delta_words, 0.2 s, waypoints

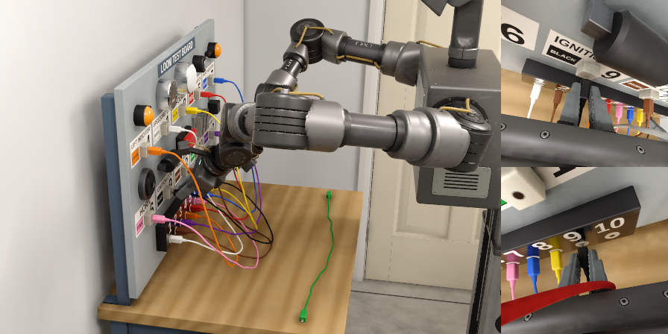R -89 791 1794, -68 74 1, 20 17 96, 13. L -156 696 1512, -60 70 38, 18 -34 92, 13. Base. Camera 890, 0 39 92, 100 0 0

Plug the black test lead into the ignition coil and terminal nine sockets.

R left 18 away 4 tipaway 0 close 13 L left 19 up 1 away 5 tipaway 0 close 13 B500500500
